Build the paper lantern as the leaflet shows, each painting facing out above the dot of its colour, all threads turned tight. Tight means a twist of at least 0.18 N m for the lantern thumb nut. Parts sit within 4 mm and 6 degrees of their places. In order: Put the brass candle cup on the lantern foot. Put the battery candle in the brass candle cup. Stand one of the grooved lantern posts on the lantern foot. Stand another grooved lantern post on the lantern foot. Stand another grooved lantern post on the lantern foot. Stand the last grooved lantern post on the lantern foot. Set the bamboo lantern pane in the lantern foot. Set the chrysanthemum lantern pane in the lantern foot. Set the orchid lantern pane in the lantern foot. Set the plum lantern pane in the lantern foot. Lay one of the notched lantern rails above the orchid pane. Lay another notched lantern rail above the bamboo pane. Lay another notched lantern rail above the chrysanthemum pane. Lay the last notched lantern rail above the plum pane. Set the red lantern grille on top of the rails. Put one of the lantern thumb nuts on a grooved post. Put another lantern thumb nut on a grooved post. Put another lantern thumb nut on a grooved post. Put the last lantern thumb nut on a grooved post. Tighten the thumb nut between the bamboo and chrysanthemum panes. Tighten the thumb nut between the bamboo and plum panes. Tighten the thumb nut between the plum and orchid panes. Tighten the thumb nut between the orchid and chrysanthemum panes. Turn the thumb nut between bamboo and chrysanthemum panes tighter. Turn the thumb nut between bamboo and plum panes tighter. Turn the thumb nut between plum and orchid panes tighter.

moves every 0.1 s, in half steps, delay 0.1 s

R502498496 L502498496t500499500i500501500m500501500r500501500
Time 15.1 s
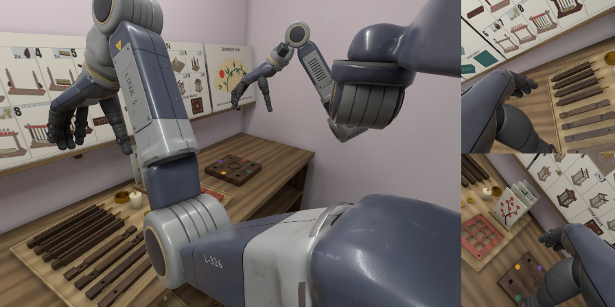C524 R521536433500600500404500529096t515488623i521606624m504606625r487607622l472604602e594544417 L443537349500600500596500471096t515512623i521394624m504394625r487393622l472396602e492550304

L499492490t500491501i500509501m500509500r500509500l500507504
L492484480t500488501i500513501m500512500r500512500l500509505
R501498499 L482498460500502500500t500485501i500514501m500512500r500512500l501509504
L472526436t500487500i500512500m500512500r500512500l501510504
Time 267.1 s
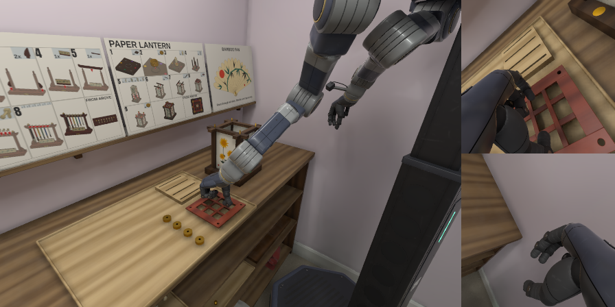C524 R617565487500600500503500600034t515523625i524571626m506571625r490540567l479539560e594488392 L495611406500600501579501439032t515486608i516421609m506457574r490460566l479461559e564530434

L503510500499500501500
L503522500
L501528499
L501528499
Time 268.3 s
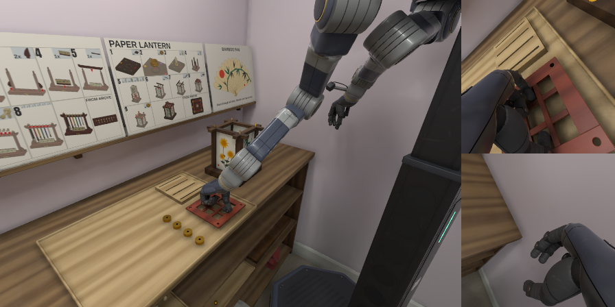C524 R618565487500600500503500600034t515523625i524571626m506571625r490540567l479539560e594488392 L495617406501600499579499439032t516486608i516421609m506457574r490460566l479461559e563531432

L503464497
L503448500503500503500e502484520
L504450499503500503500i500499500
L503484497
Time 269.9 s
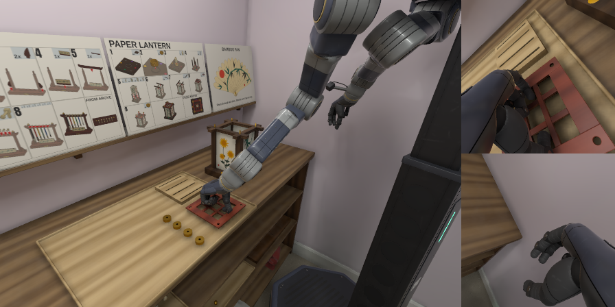C524 R617565487500600500503500600034t515523625i524571626m506571625r490540567l479539560e594488392 L495617406499600500579501438032t515486608i516420609m506457574r490460566l479461559e563532432

hold
hold
hold
L501486499
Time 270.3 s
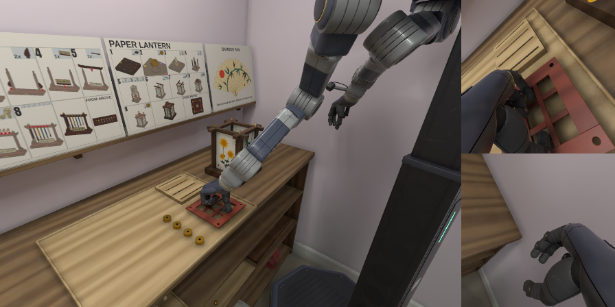C524 R618565487500600500503500600034t515523625i524571626m506571625r490540567l479539560e594488392 L495617406500600499579499438032t515486608i516420609m506457574r490460566l479461559e563531432

L501462499i500500501
L501448499
L503452497
L503486497e494494505
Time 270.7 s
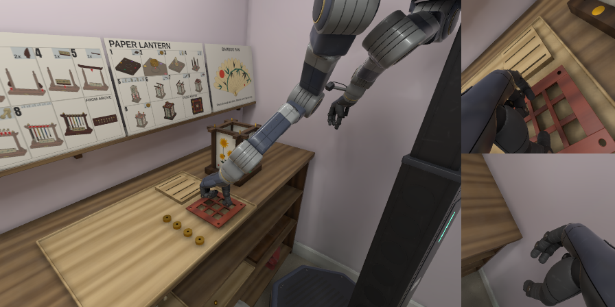C524 R617565487500600500503500600034t515523625i524571626m506571625r490540567l479539560e594488392 L495609406500600500579501438032t515486608i516420610m506457574r490460566l479461559e564530434

L501520501i500500499
L500522500
hold
hold
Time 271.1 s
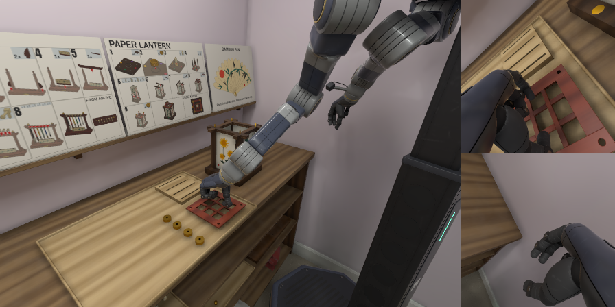C524 R617565487500600500503500600034t515523625i524571626m506571625r490540567l479539560e594488392 L495612406499600501579501438032t515486608i516421609m506457574r490460566l479461559e563530434

hold
L504510499500498500500
L506520500500498497500
L503524500
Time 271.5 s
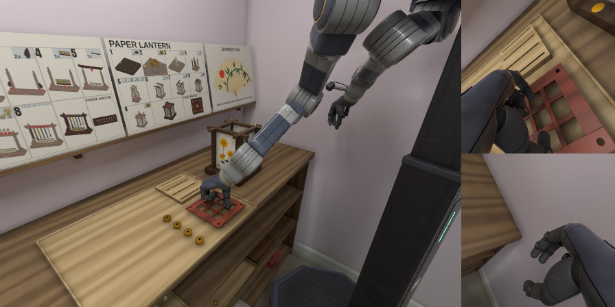C524 R617565487500600500503500600034t515523625i524571626m506571625r490540567l479539560e594488392 L495613406500600501579501439032t515486608i516420609m506457574r490460566l479461559e563530434

L500524500
L501520499
L501514499
hold
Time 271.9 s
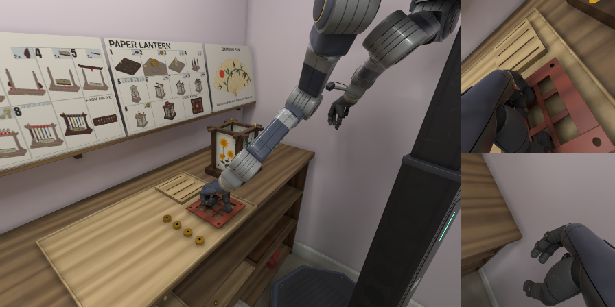C524 R617565487500600500503500600034t515523625i524571626m506571625r490540567l479539560e594488392 L495617406501600500579500439032t516486608i516421609m506457574r490460566l479461559e563531432

hold
hold
Li500500501
hold
L504508499
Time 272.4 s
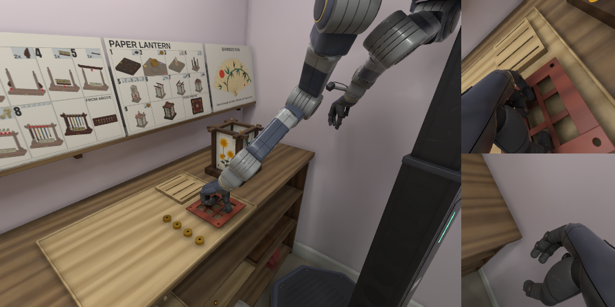C524 R618565487500600500503500600034t515523625i524571626m506571625r490540567l479539560e594488392 L495617406501600500579499439032t515486608i516421609m506457574r490460566l479461559e563531432

L504506499
L504504499501500501500
L504502499
Li500501500
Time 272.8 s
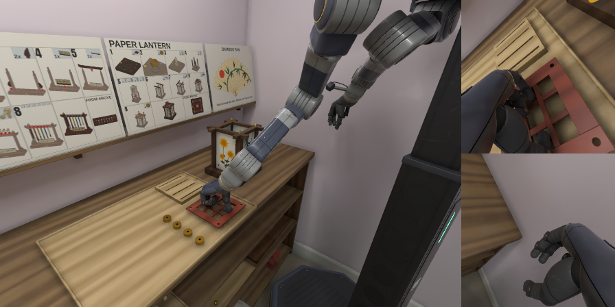C524 R617565487500600500503500600034t515523625i524571626m506571625r490540567l479539560e594488392 L495617406501600500579499439032t515485608i515420609m506457574r490460566l479461559e563531433

L503500500
hold
Lt501500501
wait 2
Lt501496498i501504498
hold
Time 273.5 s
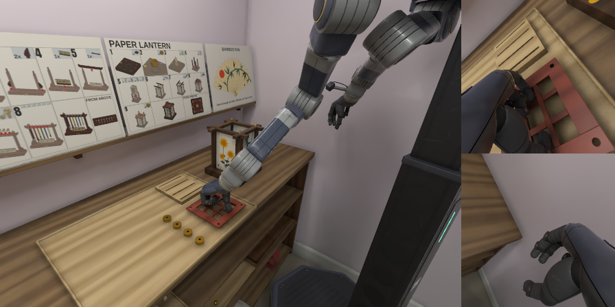C524 R617565487500600500503500600034t515523625i524571626m506571625r490540567l479539560e594488392 L495617406501600500579499439031t515485609i516421609m506457574r490460566l479461559e563531433

Lt501496498
Lt501496499i501505500
Lt501495500
Lt500499500i500501500
Lt500497499i500503498m500500499r500500499l500500499
Lt500494498i500506497m500500497r500500497l501500497
L501496499t501493499i501507498
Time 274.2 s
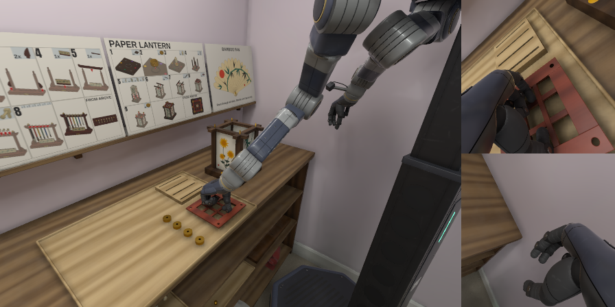C524 R617565487500600500503500600034t515523625i524571626m506571625r490540567l479539560e594488392 L495617406501600500579500439024t516481607i516426607m506457573r490460565l478461559e563531433

L501490499m500500497r500500497l501499497
L501476499t501493498m500500497r500500497
L501460499t500492498i501507498m500500497l500500498
L503440500m500500497r500500497l500500498
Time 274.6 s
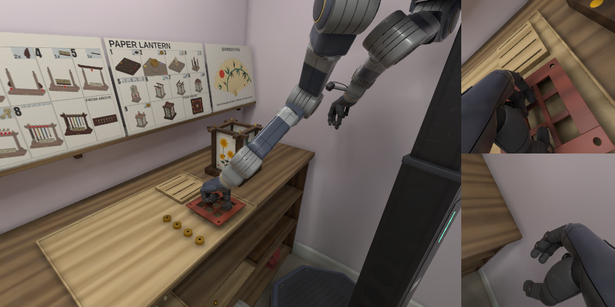C524 R617565487500600500503500600034t515523625i524571626m506571625r490540567l479539560e594488392 L495612406500600500579500439024t517481607i517427607m506457569r490460561l479460555e564530434

L503414500e506474527
L501398504m500500497r500499497l500499498e506468533
L505394512e510466532
L507398526m500500497l500499498e518460535
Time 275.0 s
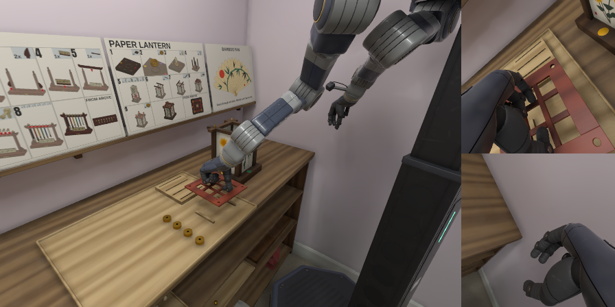C524 R617565487500600500503500600034t515523625i524571626m506571625r490540567l479539560e594488392 L495592407500600500579500439024t516481607i517427607m506457565r490459558l479459553e566523441

L511404542m500499498r500499499e525450539
L514414557500498500500
L517422569
L518426573m500499499r499499499
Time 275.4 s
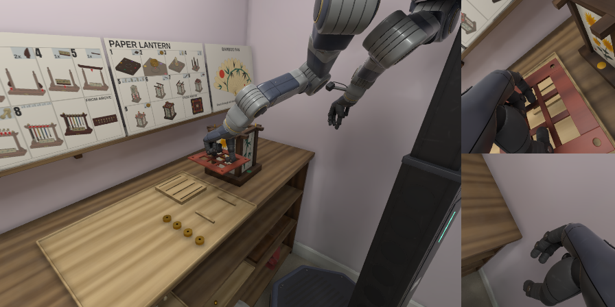C524 R617565487500600500503500600034t515523625i524571626m506571625r490540567l479539560e594488392 L498575417500600500580500440024t516481607i517427607m506456563r490459557l478459551e571514447

L518426576500498500500
L519430577e554406521
L520438582
L522450589500498500500
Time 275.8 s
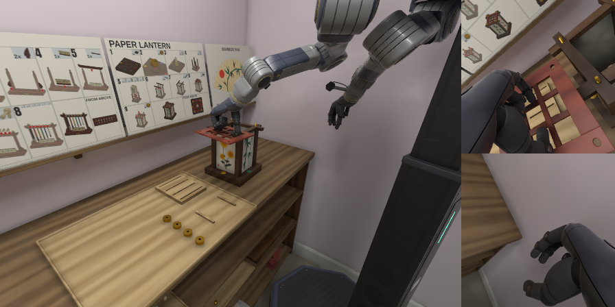C524 R617565487500600500503500600034t515523625i524571626m506571625r490540567l479539560e594488392 L501559434500600500581500441025t516481607i517427607m506455563r490458556l478459551e583496453

L523462596
L524474600500498500500
Re499500501 L522486601e530424489
L521494600
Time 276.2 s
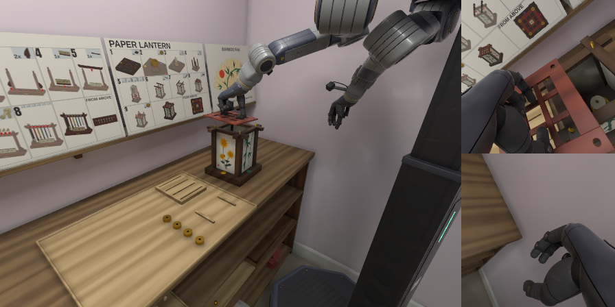C524 R617565487500600500503500600034t515523625i524571626m506571625r490540567l479539560e594488392 L506552456501600500581499442025t516481607i517427607m506455563r490458556l478459551e596477451

L523502596501498501500
L518512573
L511528539
L504528513
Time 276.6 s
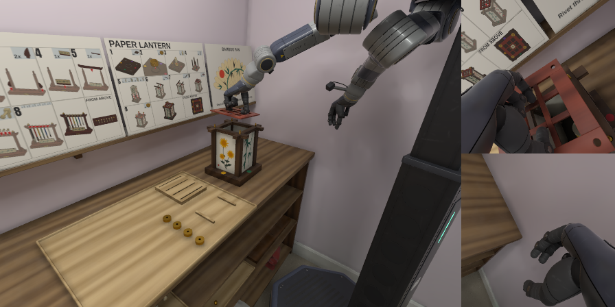C524 R617565487500600500503500600034t515523625i524571626m506571625r490540567l479539560e594488392 L510555474500600500582500443025t516481607i517427607m506455563r490458556l478459551e598467450

L503514500
L503502497
hold
hold
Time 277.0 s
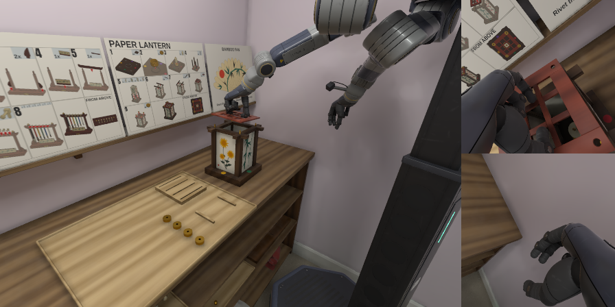C524 R617565487500600500503500600034t515523625i524571626m506571625r490540567l479539560e594488392 L511557475500600500582500443025t516481607i517427607m506455563r490458556l478459551e598469450

L499502499503500494500
L499502499505498487500
L499502499506498486500
L500502500506500489500e475492512
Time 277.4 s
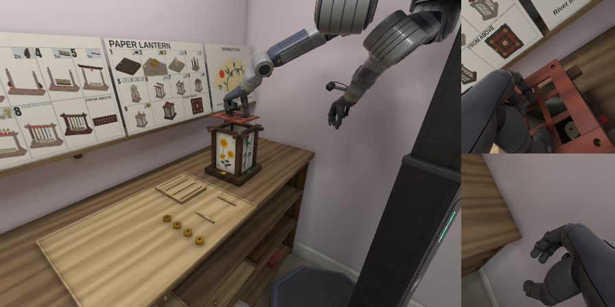C524 R617565487500600500503500600034t515523625i524571626m506571625r490540567l479539560e594488392 L511557475506600503583497444025t516481607i517427607m506455563r490458556l478459551e596469451

hold
L501498499501500499500
hold
hold
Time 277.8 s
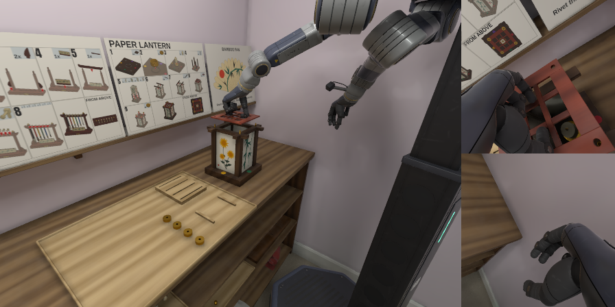C524 R617565487500600500503500600034t515523625i524571626m506571625r490540567l479539560e594488392 L510558475510599505582495443025t516481607i517427607m506455563r490458556l478459551e593468453

hold
hold
L500500497
hold
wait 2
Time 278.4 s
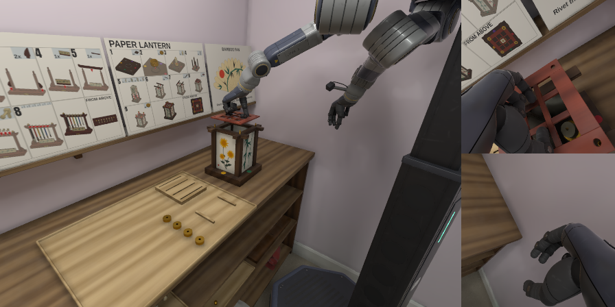C524 R617565487500600500503500600034t515523625i524571626m506571625r490540567l479539560e594488392 L510558475509599505582495443025t516481607i517427607m506455563r490458556l478459551e593468453

L503510497
L503520497
L504522499
L501520499
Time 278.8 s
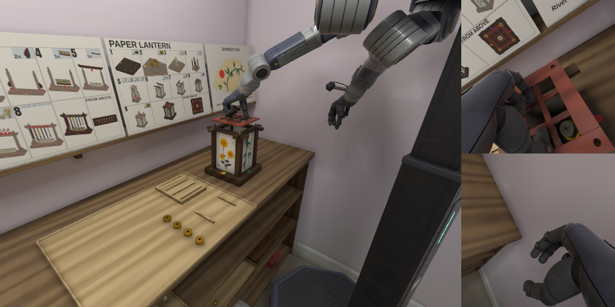C524 R617565487500600500503500600034t515523625i524571626m506571625r490540567l479539560e594488392 L511561475509599505582495443025t516481607i517427607m506455563r490458556l478459551e593471453

L501514499
L500510497
L501508499
L501510499
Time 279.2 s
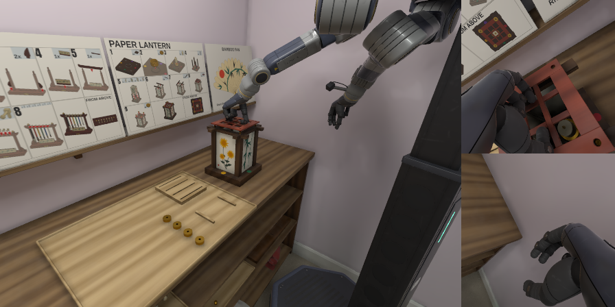C524 R617565487500600500503500600034t515523625i524571626m506571625r490540567l479539560e594488392 L511564475510599505582495443025t516481607i517427607m506455563r490458556l478459551e593474453

hold
hold
hold
hold
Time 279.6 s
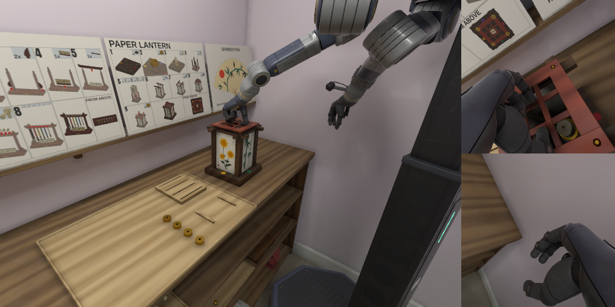C524 R617565487500600500503500600034t515523625i524571626m506571625r490540567l479539560e594488392 L511565475509599505582495443025t516481607i517427607m506455563r490458556l478459551e593476453

hold
L501498499
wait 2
L501502499
L501506499
L501508499500502500500
L501508499
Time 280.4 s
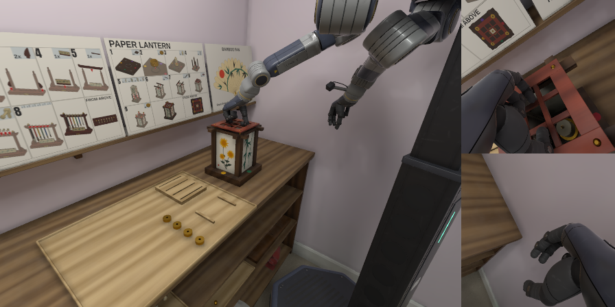C524 R617565487500600500503500600034t515523625i524571626m506571625r490540567l479539560e594488392 L511566475509599505582495443025t516481607i517427607m506455563r490458556l478459551e593477453

L501506499
L501504499
L501502499
hold
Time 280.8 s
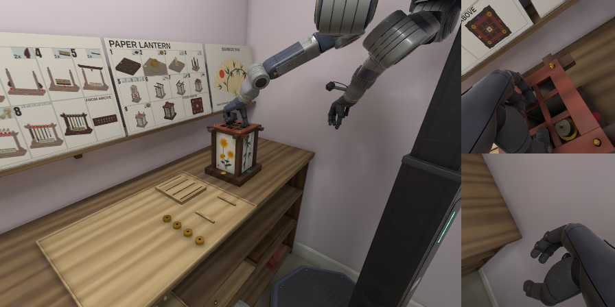C524 R617565487500600500503500600034t515523625i524571626m506571625r490540567l479539560e594488392 L511568475510599505582495443025t516481607i517427607m506455563r490458556l478459551e593478453

hold
Lt500496499i500503500
Lt500501500i500501500
Lt500502500i500498500
Lt498503500i500497500
Lt498504501i500496500
Lt500504501i499496501m500501503r500501502l500501502
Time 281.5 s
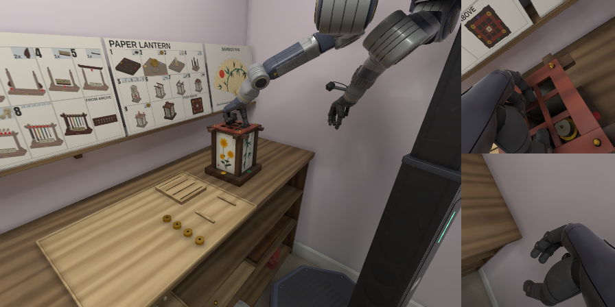C524 R617565487500600500503500600034t515523625i524571626m506571625r490540567l479539560e594488392 L511568475510599505582495443029t515484607i516424608m506455563r490458556l478459551e593478453

Lt501502501i499496501m500501506r501503503l501503503
Li499497502r500501506l501501505
Lm500500506r500500504l500501503
Lm500500505r500501503l500500502
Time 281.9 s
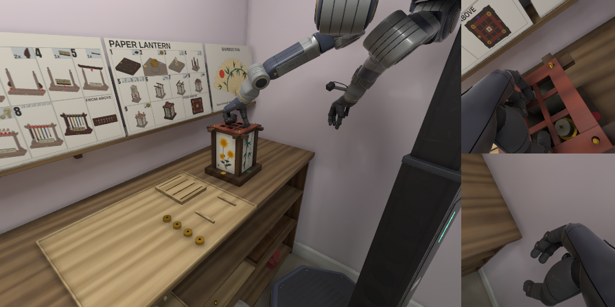C524 R617565487500600500503500600034t515523625i524571626m506571625r490540567l479539560e594488392 L511568475509599505582495443033t516486608i516421609m506456568r490460561l479461555e593478453

L501486499i500499500m500501505r500500502l500500502
L501462499r500500502
Re499500501 L501448499i500500499r500500502e499450501
L500450497r500500502l500500502e496450501
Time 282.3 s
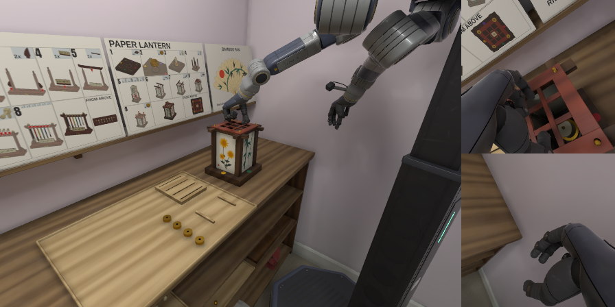C524 R617565487500600500503500600034t515523625i524571626m506571625r490540567l479539560e594488392 L511563475509599505582495443033t516486608i515420609m506457574r490460564l478461558e593475453

L500464497i500501500e497464500
hold
Ll501500501
hold
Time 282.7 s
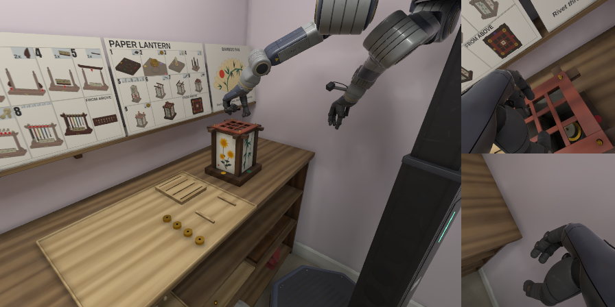C524 R617565487500600500503500600034t515523625i524571626m506571625r490540567l479539560e594488392 L511557475509599505582495443032t516486608i515421609m506457574r490460566l478461559e593468453

hold
Lt500500501i500499502
Lt501504507i499494509
Lt503512513i499484514
Lt499520513i500480511
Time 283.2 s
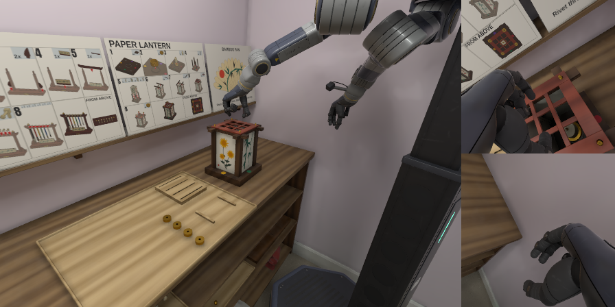C524 R617565487500600500503500600034t515523625i524571626m506571625r490540567l479539560e594488392 L511557475510599505582495443037t516489613i515416616m506457574r490460566l479461560e593468453

L501498499t496521507i501485505
Lt499513502
Lt500504500i500496500
Lt501502500
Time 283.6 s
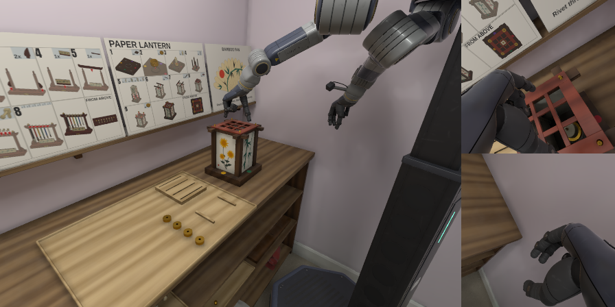C524 R617565487500600500503500600034t515523625i524571626m506571625r490540567l479539560e594488392 L511557475510599505582495443070t515511623i515396624m506457574r490460566l479461560e593467453

hold
L496494490500498500500t500492501i500512501
L487484477500496500500t500486501i500512501
L474484454500494503500t500486501i500512500
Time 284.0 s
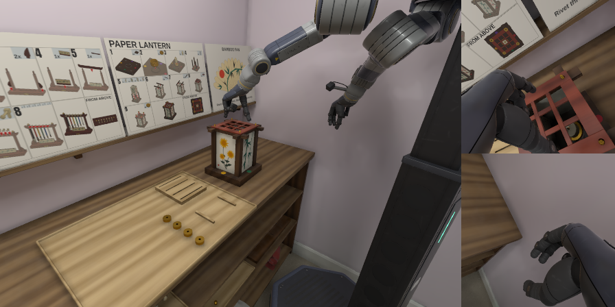C524 R617565487500600500503500600034t515523625i524571626m506571625r490540567l479539560e594488392 L510556474510599505582495444063t515508624i515403626m506457574r490460566l479461560e593467453

L459496432500490503500i500511500
L451508417499488501500i500513500e461532520
L447514413499486501500t499497498i500513500e448536520
L447514413497486503500t499490500i500511500e444546516
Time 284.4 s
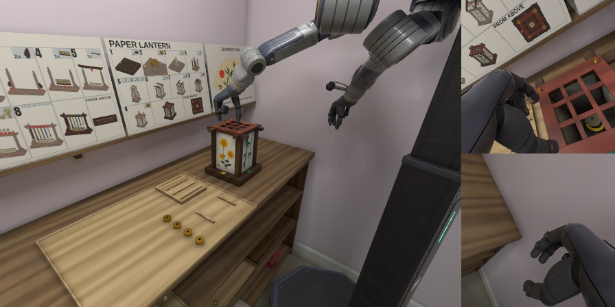C524 R618565487500600500503500600034t515523625i524571626m506571625r490540567l479539560e594488392 L501556459508600505587496450043t515496625i515419625m506457574r490460566l479461560e588472455

L449514414497486503500t500488500i500505500e441548513
L450516416499486501500t500489500i500504500e434548511
L451522414497486503500t500491500i500502500e432552505
L453528416497488503500t500499500i500506500l500500499e429554500
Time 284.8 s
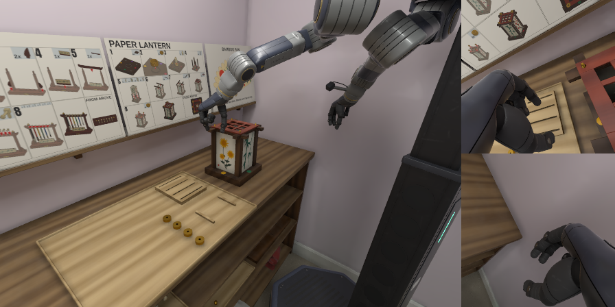C524 R617565487500600500503500600034t515523625i524571626m506571625r490540567l479539560e594488392 L489560441506600504591496460027t515483624i515427625m506457574r490460566l479461560e575482458

L454536420500488503500t501499500i500501500l500500499e427556494
L455546424500488503500t500497500i500502500e431560487
L458554427497488503500t500497500i500498500l500500501e437562479
L458556430497488503500e440560473
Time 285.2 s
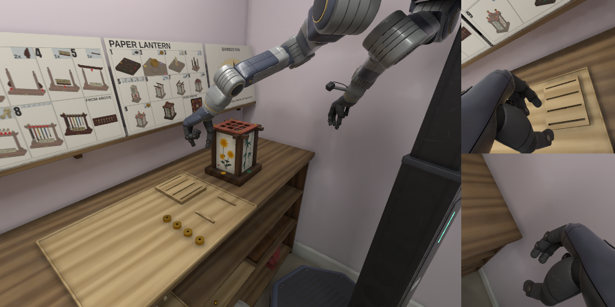C524 R617565487500600500503500600034t515523625i524571626m506571625r490540567l479539560e594488392 L478569423504600503595497468022t515480625i515429625m506457574r490460566l479461559e559494457

L458558430498488504500e441556468
L459558429498490504500e442554463
L461558430497490503500
L461558430497488503500
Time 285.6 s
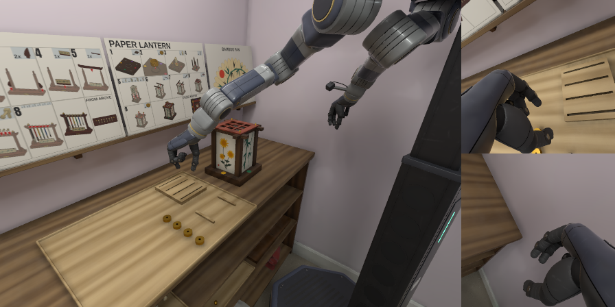C524 R617565487500600500503500600034t515523625i524571626m506571625r490540567l479539560e594488392 L468582408502600501597498476022t515479625i515428625m506457574r490460566l479461560e545507450

L460558433498488504500
L463560436500490503500e453540451
L467562443499492501500e458534451
L476558459497494503500e473530459
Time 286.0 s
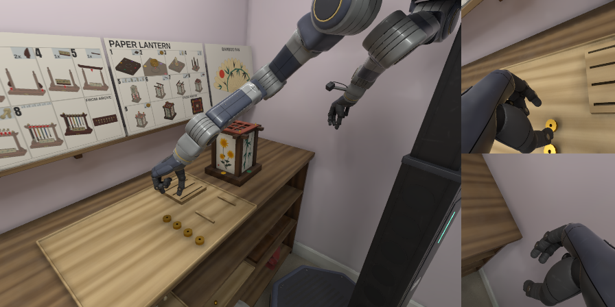C524 R617565487500600500503500600034t515523625i524571626m506571625r490540567l479539560e594488392 L459596394501600501599499484022t515479625i515428625m506457574r490460566l479461560e534517440

L491550481498496504500e491524473
L499532496500498503500e501516486
L503512500
hold
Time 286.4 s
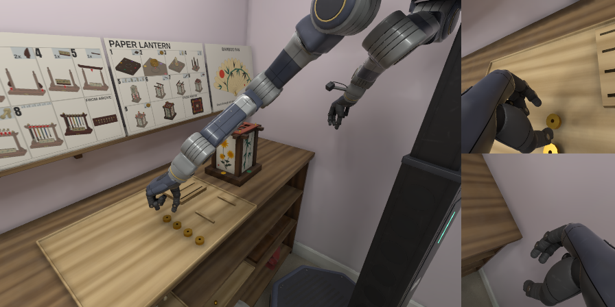C524 R617565487500600500503500600034t515523625i524571626m506571625r490540567l479539560e594488392 L457605390500600500599500487022t515479625i515428625m506457574r490460566l479461560e530523433

L503498500
hold
L501506499
L503518497
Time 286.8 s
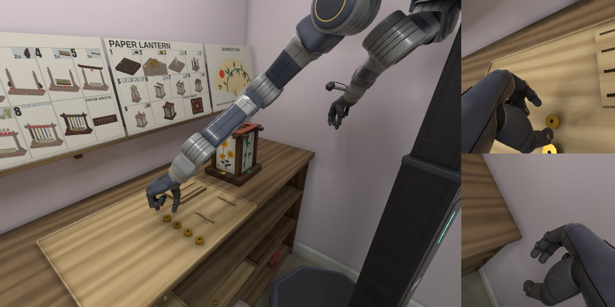C524 R617565487500600500503500600034t515523625i524571626m506571625r490540567l479539560e594488392 L457606390500600500599500487022t515479625i515428625m506457574r490460566l479461560e531523433

L506526497
L504528499
L503526500
L503520500
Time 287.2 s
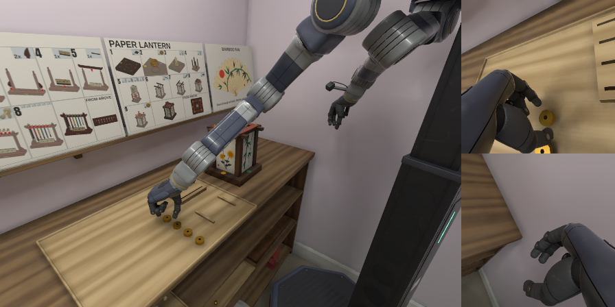C524 R617565487500600500503500600034t515523625i524571626m506571625r490540567l479539560e594488392 L457612390500600500599500486022t515479625i515428625m506457574r490460566l479461560e532526430

L501512499
hold
hold
L503498500
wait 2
